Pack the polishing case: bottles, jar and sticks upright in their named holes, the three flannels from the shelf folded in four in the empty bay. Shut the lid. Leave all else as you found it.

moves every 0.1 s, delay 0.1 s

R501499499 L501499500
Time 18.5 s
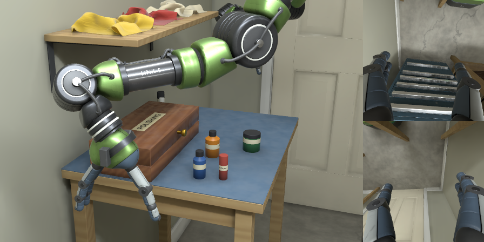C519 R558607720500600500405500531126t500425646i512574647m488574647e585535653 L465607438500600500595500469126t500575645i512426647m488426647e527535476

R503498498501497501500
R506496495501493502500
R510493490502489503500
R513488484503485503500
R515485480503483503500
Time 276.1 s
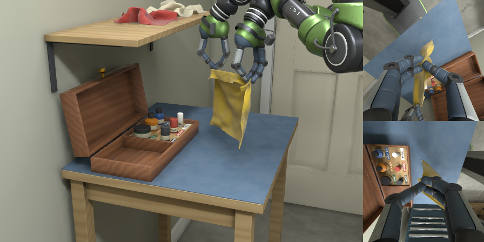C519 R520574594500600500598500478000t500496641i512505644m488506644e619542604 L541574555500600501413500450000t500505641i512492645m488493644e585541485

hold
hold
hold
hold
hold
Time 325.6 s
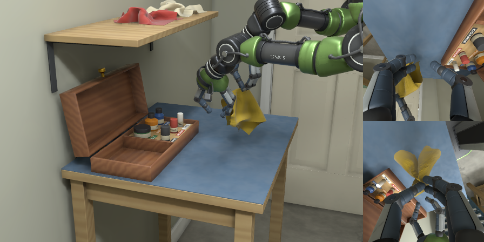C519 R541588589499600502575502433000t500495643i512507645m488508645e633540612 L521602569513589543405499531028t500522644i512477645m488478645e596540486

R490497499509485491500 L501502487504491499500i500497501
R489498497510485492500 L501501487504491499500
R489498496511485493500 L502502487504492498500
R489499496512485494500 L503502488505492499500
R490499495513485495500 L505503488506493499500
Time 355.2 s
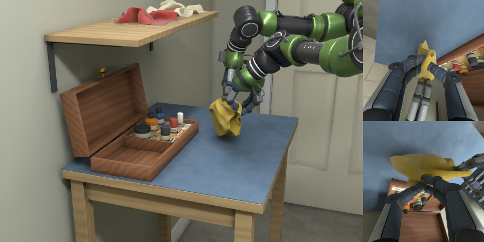C519 R531599593484596476520480404000t500496642i512508646m488508645e629541606 L539602569490586549402500480000t500508646i512496647m488496648e593535467

R511511483 L511511483
R511512484i500481490 L511512485
R511513485t500518490i500483492m500483492 L511512485
R511513486t500512493i500487494m500488494 L511512486
R512513487t500507497i500492497m500492497 L512513486
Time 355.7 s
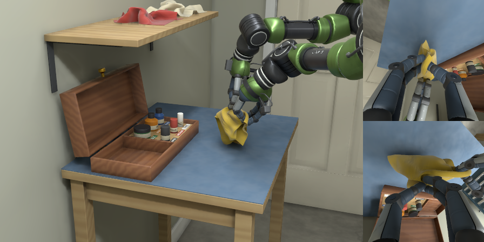C519 R536604586484596476520480404000t500496642i512508646m488508645e630540609 L543607562490587549402500480000t500508646i512496647m488496648e593533461

R514514488t500506497m500493497 L513513487
R515514490 L515514490
R516514493t500507497 L516514493
R517515496 L517514495
R517515498 L517514497
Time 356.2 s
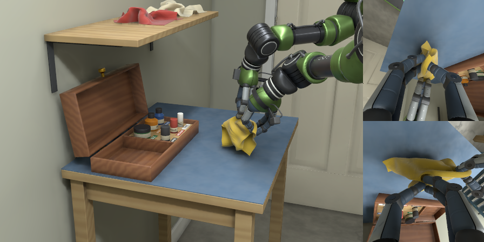C519 R542611582483596476520480404000t500495643i512508646m488508646e633540612 L550613558490587549402500480000t500508646i512496647m488496648e589532457

R518515498 L517513498
R517514498 L517513498
R517515498 L517513498
R518515499 L517514498
R517515499 L517515498
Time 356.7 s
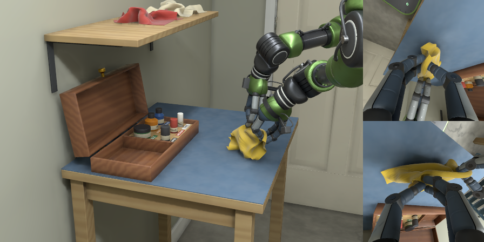C519 R550617581484596476520480404000t500495643i512508646m488508646e637539615 L557619557490586549402500480000t500508646i512496647m488496648e581532457

R516516499 L517515498
R516517500 L516515499
R516517500 L516515500
R515516500 L515516500
R515516500 L515515499
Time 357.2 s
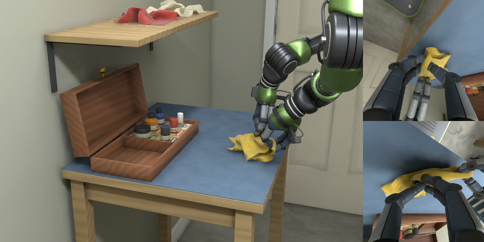C519 R556624581484596476520480404000t500495643i512508646m488508646e639538618 L564626557490586549402500480000t500508646i512496647m488496648e573534461

R513515500 L513513499
R511512500 L511511500
R509509501 L509509500
hold
R503503500
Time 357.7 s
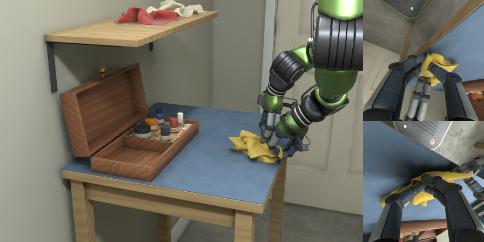C519 R561629581484596476520480404000t500495643i512508646m488508646e640537620 L568631557490586549402500480000t500508646i512496647m488496648e570535465

hold
R500500500
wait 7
Rt500506498i500493497
Rt500498500i500499499m500499499
Rt500489502i500507500m500507500
Rt500486503i500510501m500510501
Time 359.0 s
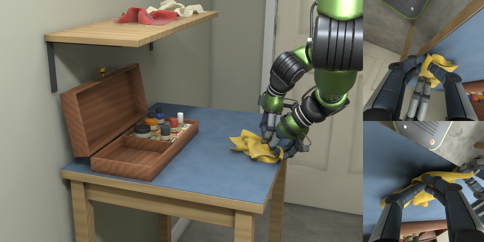C519 R561629581484596476520480404000t500494643i512509646m488508645e640537620 L568631557490587549402500480000t500508646i512496647m488496648e570535465

Rt500488502i500509500
Rt500494501
Ri500502500
hold
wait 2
R501495501t500492500i500507500m500508500
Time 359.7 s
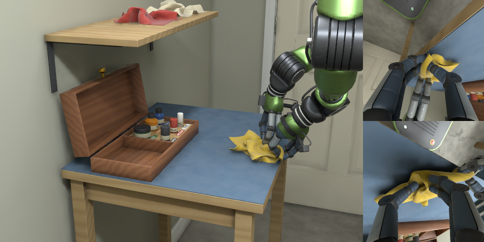C519 R561630581484596476520480404020t500481645i512519647m488518647e640537620 L568631557490587549402500480000t500508646i512496647m488496648e570535465

R502489503t500487500i500512500m500512500
R503483505500499500500m500511500
R503479507500497500500
R502480511502492500500
R498483514504487501500
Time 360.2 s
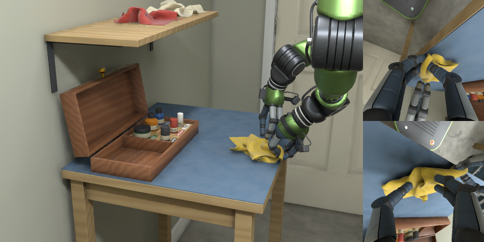C519 R561623583485596476524480405045t500468645i512530647m488530647e644536621 L568631557490586549402500480000t500508646i512496647m488496648e570535465

R496486516505483501500
R494487517505481501500
R494488517505481501500
R494489517505481502500
R494489517505481502500
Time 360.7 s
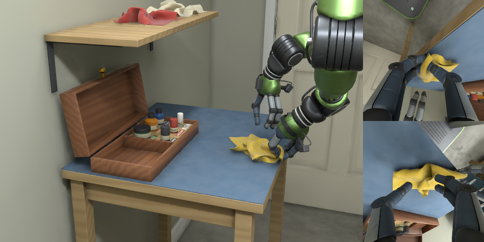C519 R559617590489597479549487414045t500468645i512530647m488530647e649534618 L568631557490587549402500480000t500508646i512496647m488496648e570535465

R494489517506481502500
R493491516505481502500
R491496515505481501500
R489500514505480501500
R488503513505480501500
